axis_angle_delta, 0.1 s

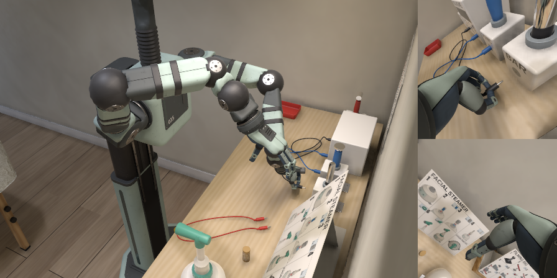R 530 -189 451, 0 0 -100, 100 0 0, 81, tips 13 -10 103, 18 89 104, 3 90 105, -11 90 102. L 518 182 33, 33 -15 -93, 1 -99 17, 1, tips 15 -29 90, 16 -47 92, 5 -38 52, -9 -37 47. Base. Camera 745 -863 1073, -39 69 -61, 88 47 -4

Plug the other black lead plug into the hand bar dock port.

right position: 0.0 0.0 0.0; rotation: -0.99 -0.11 0.00 0.1
left position: 0.5 0.0 -0.1; rotation: 0.28 -0.01 -0.96 0.1; gripper: 0.0; thumb: 0.2 -1.1 -0.6; index: 0.2 1.2 -0.8; middle: 0.0 0.0 0.0; ring: 0.0 0.0 0.0
base: 0.0 0.0 0.0
